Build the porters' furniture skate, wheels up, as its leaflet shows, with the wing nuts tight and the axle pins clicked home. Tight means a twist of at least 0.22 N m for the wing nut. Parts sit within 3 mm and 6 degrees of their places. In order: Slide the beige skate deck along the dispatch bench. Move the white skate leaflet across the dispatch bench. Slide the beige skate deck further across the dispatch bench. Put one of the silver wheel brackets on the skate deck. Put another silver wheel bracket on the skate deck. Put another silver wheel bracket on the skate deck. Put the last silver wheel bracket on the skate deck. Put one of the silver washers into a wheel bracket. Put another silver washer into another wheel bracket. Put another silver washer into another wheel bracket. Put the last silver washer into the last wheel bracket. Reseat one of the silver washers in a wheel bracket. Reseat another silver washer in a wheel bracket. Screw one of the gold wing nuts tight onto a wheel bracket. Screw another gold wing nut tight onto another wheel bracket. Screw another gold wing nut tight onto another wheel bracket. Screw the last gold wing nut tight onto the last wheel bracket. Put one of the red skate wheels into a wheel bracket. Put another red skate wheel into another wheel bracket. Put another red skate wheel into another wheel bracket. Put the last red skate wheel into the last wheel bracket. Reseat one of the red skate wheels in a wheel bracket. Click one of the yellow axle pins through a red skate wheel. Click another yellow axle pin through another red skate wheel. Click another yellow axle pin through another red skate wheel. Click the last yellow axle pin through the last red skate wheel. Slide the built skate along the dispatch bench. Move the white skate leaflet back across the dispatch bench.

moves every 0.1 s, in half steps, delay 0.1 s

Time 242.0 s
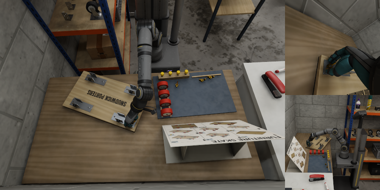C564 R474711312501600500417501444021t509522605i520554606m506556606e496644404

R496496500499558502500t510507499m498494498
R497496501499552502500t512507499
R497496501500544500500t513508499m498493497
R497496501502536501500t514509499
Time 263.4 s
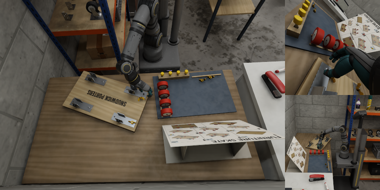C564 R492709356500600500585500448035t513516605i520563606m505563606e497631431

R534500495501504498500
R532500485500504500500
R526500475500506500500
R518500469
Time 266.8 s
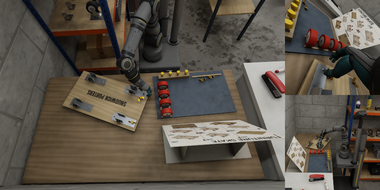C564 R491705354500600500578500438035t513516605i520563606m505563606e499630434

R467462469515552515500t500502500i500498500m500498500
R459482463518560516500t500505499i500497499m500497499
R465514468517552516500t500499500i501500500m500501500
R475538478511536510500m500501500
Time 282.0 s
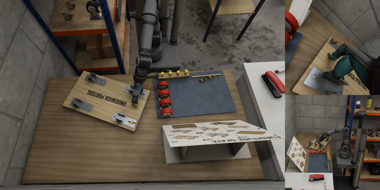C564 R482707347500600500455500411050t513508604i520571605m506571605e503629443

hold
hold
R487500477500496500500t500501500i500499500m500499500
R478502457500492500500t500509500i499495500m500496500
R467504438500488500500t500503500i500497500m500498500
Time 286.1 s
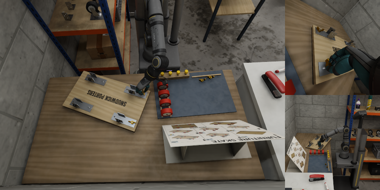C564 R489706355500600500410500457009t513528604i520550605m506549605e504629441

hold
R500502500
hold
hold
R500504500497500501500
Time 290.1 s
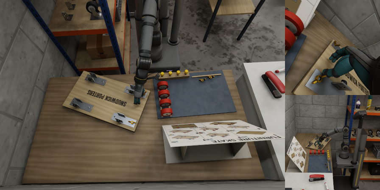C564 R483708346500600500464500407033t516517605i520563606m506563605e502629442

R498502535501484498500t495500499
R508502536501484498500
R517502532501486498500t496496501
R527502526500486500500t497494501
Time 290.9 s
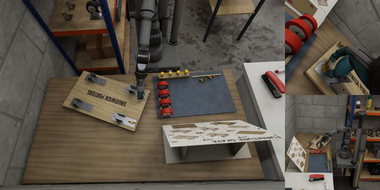C564 R488708353500600499478500402035t509516604i520563606m506563605e501629450

R533500476500486500500t504497500
R524500467500486500500t505499500
R515500463501486498500t506501500
R504500462501486498500
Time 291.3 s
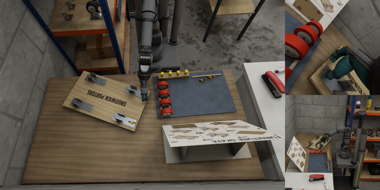C564 R492708350500600500486500401040t511510605i520563606m506563605e501629447

R493500462500486500500t505504500
R483500468500484500500t503506500
R474500475500484500500t502507499
R467500485500484500500t500508499
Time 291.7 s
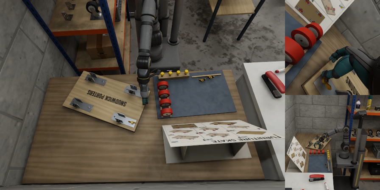C564 R492709345500600500493500400040t516511605i520563606m506563605e501629442

R464500495500486500500t498507499
R466500505500486500500t497506499
R469500516500486500500t496504500
R476500524500484500500t495502500
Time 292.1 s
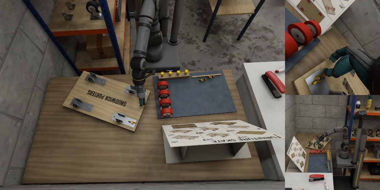C564 R487708345500600500502500400031t517519604i520563606m506563605e501629440

R483502532500484500500t494500500
R495502536500484500500t494497500
R506502537500486500500t495495501
R516502533500486500500t497494501
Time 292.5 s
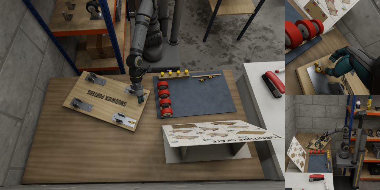C564 R485709349500600500509500400029t512522603i520563606m506563605e500629442

R525500529500486500500t498493501
R533500519500484500500t500493501
R537500511500484500500t502493501
R538500500500486500500t503494501
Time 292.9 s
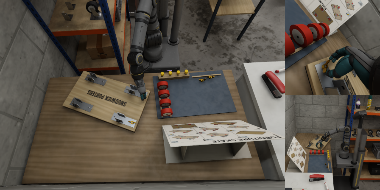C564 R489709353500600500517500402035t508516604i520563606m506563605e498629448

R537500490501486498500t505496500
R531500480501486498500
R524500472500486500500t506500500
R515500476t506503500
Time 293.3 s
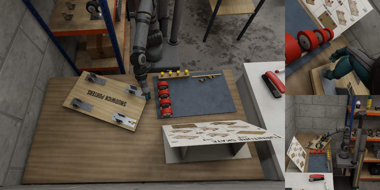C564 R494709351500600500525500403041t511509605i520563606m506563605e499629445

Rt505505500
Rt503506500
Rt502507500
Rt501508499
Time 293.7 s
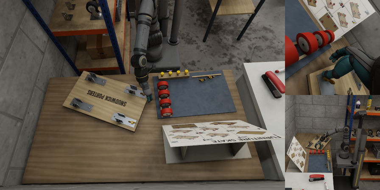C564 R495709350500600500527500404040t515511605i520563606m506563605e499629444

R499500497t500508499
hold
R498500495500498500500t499506499
R500500487501494498500
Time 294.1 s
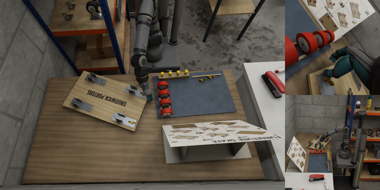C564 R495709349500600500527500404036t515515604i520563606m506563605e499629444

R500500478501490498500t498505500
R494500472501488498500
R486500470500486500500t498504500
R476500476500486500500t498503500
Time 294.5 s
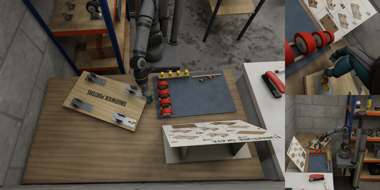C564 R495709347501600500531500405033t515517605i520563606m506563605e500629440

R470500484500484500500t497502500
R466500496500486500500t497501500
R466500505498484499500t496500499
R469500516500484500500t496498499
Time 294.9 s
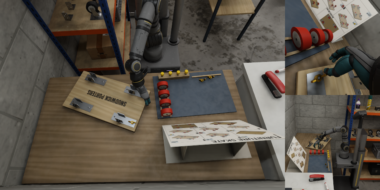C564 R491709345500600500539500408031t514520605i520563606m506563605e502630435

R474500525500484500500t496497500
R483502532500486500500t497495500
R492502537500486500500t497494501
R505502539500486500500t498493501
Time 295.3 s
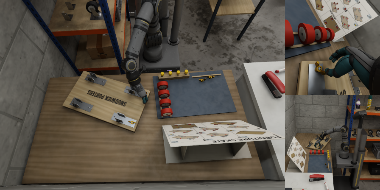C564 R487709349500600500546500411031t511520604i520563606m506563605e501630436

R515500537500484500500t499493501
R525500529500484500500t501493500
R532500521500484500500t503495500
R536500512500486500500
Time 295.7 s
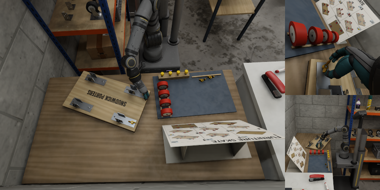C564 R490709353500600499553500415037t509514604i520563606m506563605e500629440

R539500502502486501500t505498501
R538500493501486498500t505500501
R534500482501486498500t505502500
R527500474501486498500t505504500
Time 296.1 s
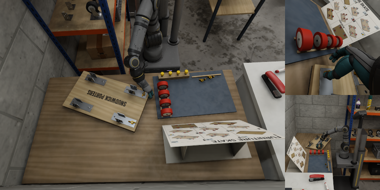C564 R496709353500600500560500420041t511510605i520563606m506563605e500629440

R517500468500486500500t504506500
R507500465500486500500t503507500
R496500464500484500500t501508500
R485500468500484500500t500507499
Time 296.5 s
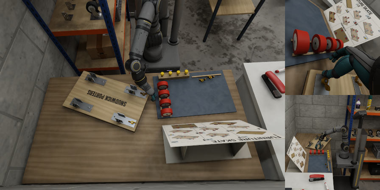C564 R498709349500600500566500424038t516513605i520563606m506563605e502630433

R475502474500484500500t498506499e517510450
R470500484500486500500t497505499e513510457
R465500493498486499500t496502500
R464500504500486500500t495501500
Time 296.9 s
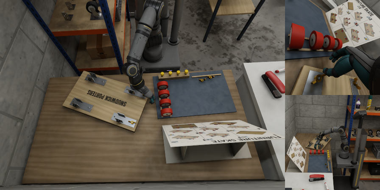C564 R495709346500600501571500429032t517519604i520563606m506563605e504631428

R466500514500486500500t494499500
R471502525500484500500t494497500
R479502532500484500500t495495500
R489502537500484500500t497494500
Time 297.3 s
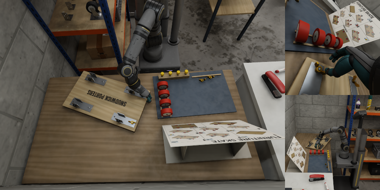C564 R490709349500600500577500436030t511521604i520563606m506563605e503632425

R500502538500486500500t499493501
R512500538500486500500t501493501
R521500533500486500500t502493501
R529500526500486500500t503495501
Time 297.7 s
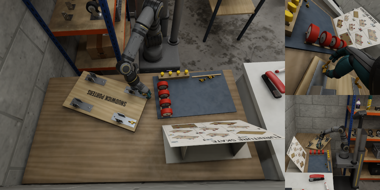C564 R490709353500600500581500441035t508516604i520563606m506563605e503631428

R534500518500486500500t504497501
R537500506500484500500t505499500
R539500495500484500500t506501500
R535500485500484500500t506503500
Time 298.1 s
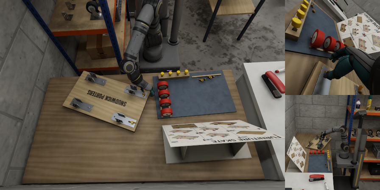C564 R496709356500600500586500448042t511509605i520563606m506563605e502630431

R528500476500486500500t505506500
R518500469501486498500t503507500
R509500466501486498500t501508499
R496500469500486500500t500508499
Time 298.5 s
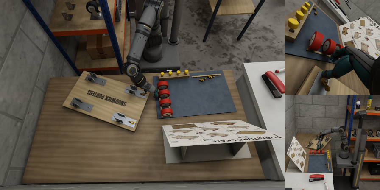C564 R499709353500600500589500454040t516511605i520563606m506563605e504631428

R487500473500486500500t498507499
R485500481t497506499
Rt495504500
Rt494502500
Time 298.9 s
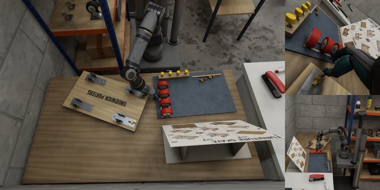C564 R498709349500600500592500460032t517519604i520563606m506563605e505633422

Rt494500500
Rt495498500
Rt495497500
Rt496496500
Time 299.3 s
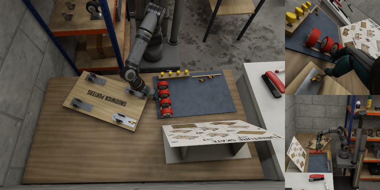C564 R498709349500600500592500460031t514520604i520563606m506563605e505634421

Rt496495500
R497496501t499502501i500495500m500496500
R495486502500498500500t500503501i500494500m500495500
R490476506500492500500i500494499
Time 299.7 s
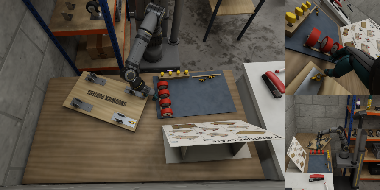C564 R498709349500600500592500460029t512519604i520560606m506561605e505634421

R481476515500482500500t501505500i500495500m500495500
R471484525500474500500m500495500
R462492530500468500500t501506498i500498499m499498499
R460500533501466498500t500501500i500499500m499500500
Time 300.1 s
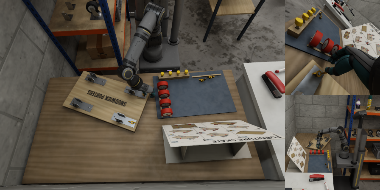C564 R494706352500600500596500471017t513525604i520554605m506555605e504633421

R466508527503470499500m500499500
R474516520501478498500
R485524512502486501500
R492526507500502500500
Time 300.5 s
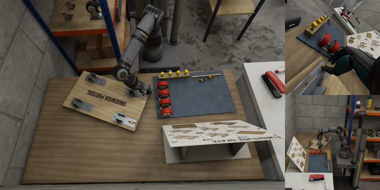C564 R489708356501600500599499484017t513525605i520554605m506554605e503635418

R499520502500532500500
R500512500500564500500
R503504499500590500500
R503500499500604500500
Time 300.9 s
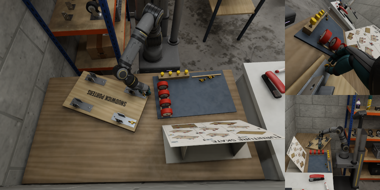C564 R489710356500600500594500467017t513525605i520554605m506554605e503634420

R503500499500612500500
R503500499500614500500
R504500497500616500500
R502500496499614502500t502501500
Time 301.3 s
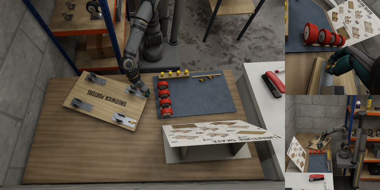C564 R490711356500600501555501417018t511524605i520554605m506555605e500629440

R503498495497612501500t503501500
R501496494495608502500m499498500
R502496492495606502500t504501499m499497500
R500496491496602500500m499496500
